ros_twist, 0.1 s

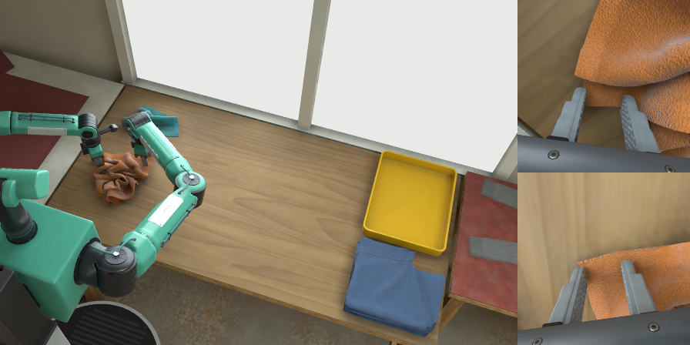R 681 3 20, 0 0 -100, -98 -21 0, 36. L 603 173 21, -1 0 -100, -73 -69 0, 36. Base. Camera -461 -802 1780, 57 17 -81, 33 -94 3

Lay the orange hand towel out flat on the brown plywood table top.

right_twist: {linear: {x: 0.003, y: 0.002, z: -0.004}, angular: {x: 0.00, y: 0.00, z: 0.00}}
right_gripper: {position: 0.036}
left_twist: {linear: {x: -0.002, y: 0.003, z: -0.006}, angular: {x: 0.00, y: 0.00, z: 0.00}}
left_gripper: {position: 0.036}
cmd_vel: {linear: {x: 0.000, y: 0.000}, angular: {z: 0.00}}
